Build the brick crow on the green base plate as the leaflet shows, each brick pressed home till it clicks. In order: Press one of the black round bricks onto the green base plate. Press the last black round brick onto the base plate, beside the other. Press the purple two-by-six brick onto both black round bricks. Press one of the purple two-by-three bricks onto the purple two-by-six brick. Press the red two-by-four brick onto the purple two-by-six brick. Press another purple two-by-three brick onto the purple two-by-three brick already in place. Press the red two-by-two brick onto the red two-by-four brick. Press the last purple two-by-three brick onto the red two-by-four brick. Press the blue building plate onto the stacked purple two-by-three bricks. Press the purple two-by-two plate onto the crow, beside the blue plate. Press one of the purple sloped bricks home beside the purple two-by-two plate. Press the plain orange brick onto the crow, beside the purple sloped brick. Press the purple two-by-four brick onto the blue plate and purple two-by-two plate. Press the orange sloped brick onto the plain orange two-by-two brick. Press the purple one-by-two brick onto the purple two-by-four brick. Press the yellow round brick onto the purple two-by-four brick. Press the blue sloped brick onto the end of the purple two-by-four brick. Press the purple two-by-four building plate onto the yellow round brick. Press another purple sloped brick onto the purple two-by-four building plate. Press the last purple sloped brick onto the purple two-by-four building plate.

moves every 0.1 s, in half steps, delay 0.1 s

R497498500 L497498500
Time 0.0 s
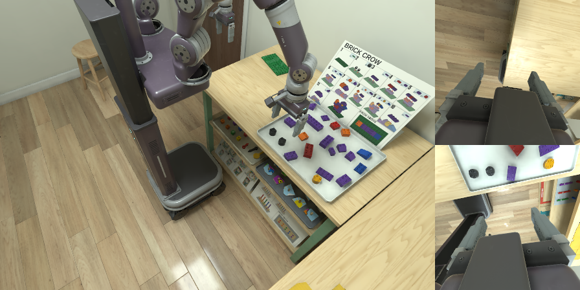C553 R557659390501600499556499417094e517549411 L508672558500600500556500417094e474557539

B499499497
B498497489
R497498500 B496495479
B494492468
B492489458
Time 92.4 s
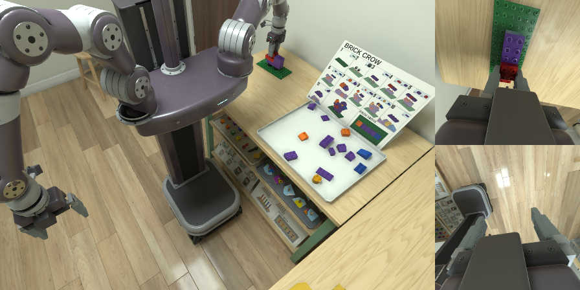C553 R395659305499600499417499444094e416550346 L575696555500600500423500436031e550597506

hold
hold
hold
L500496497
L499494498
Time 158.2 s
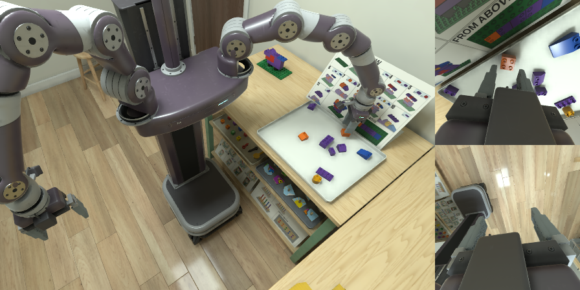C553 R395659305499600500417499444094e416550346 L640704425500600500487500401043e591598430

L497498503
hold
hold
L500512500
L502526499
L502532499
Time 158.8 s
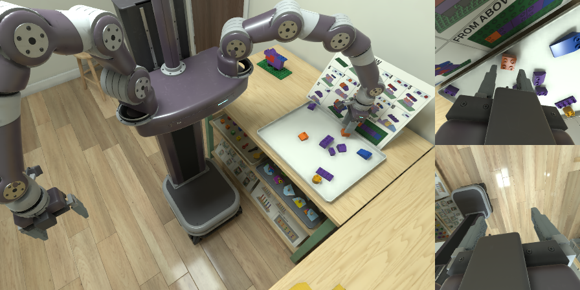C553 R395659305499600500417499444094e416550346 L640705425500600500487500401043e591599430

L502530499
L500526500
L497520500
L498508501
hold
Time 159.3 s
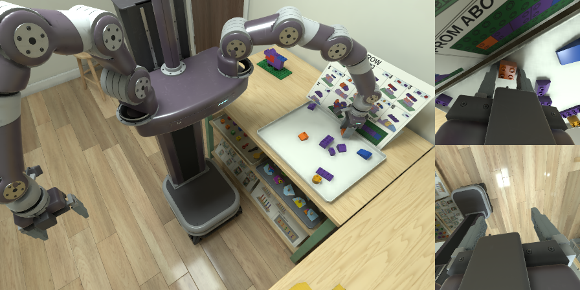C553 R395659305499600500417499444094e416550346 L640712425499600500487500401043e591607430

L498498501
hold
L498498501500498500460
L498498501500498500460
L498498501500500500469
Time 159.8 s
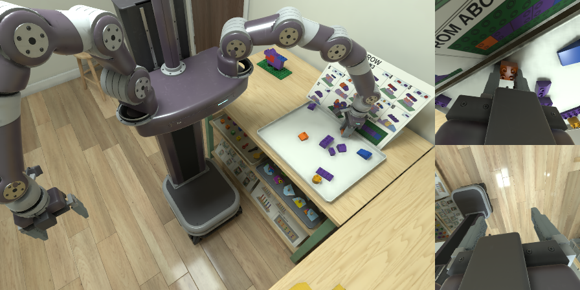C553 R395659305499600500417499444094e416550346 L640713425500600500488500401031e591607430

hold
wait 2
L497474503
L495450507
L484438530500504500500
L470438555500508500500
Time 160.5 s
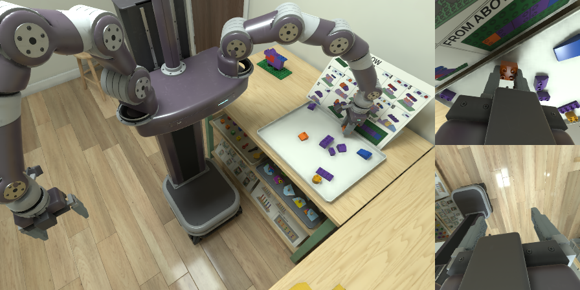C553 R395659305499600500417499444094e416550346 L640707426500600500487500401031e591602430

L457442576498512501500
L451448590500514503500
L448454595501514502500
L448456595501514502500
L448458595501516502500
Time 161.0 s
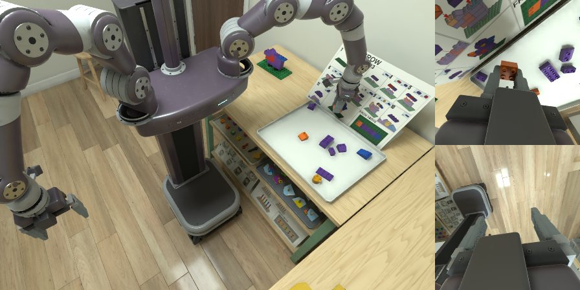C553 R395659305499600500417499444094e416550346 L628693447501600500476500403031e586583442

L447460598501516502500
L446464599501516502500
L447468601501516502500
L446474602501516502500
L444478601501514502500
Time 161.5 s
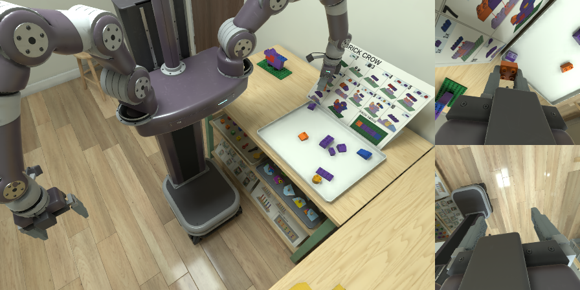C553 R395659305499600499417499444094e416550346 L615684473501600500462500408031e577571458

L446484602501516502500
L444492604501516502500
L444496604501516502500
L444500604501516502500
L444502604501516502500
